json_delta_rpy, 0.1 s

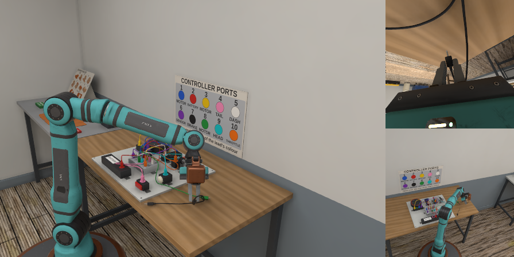R 305 -548 83, -36 -36 -86, 72 -70 -1, 17. Base. Camera -463 -1189 725, 72 61 -33, 66 -75 3

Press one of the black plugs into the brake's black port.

{"arm": {"position": {"x": 5.1, "y": -6.2, "z": 1.6}, "rotation": {"roll": -1.7, "pitch": 2.5, "yaw": -3.1}, "grip": 0.00}}
